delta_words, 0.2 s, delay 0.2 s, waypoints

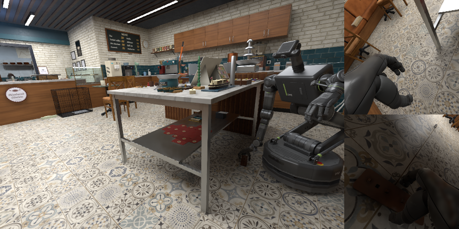R 730 908 1384, 0 100 0, -87 0 49, 73, tips 15 3 125, 23 90 125, 6 91 125, -10 40 66, -21 39 59. L 699 252 698, 0 100 -1, 96 0 27, 56, tips 15 -11 124, 24 -82 125, 7 -82 125, -10 -40 66, -21 -39 59. Base. Camera 934, -1 27 96, 100 4 0

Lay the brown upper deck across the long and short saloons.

R right 1 down 11 tipaway 0t500500500i500500500m500500500l499501499 L down 1 tipaway 0 open 1t500501500i500501500m500500500r500500500l500500501 B500501500
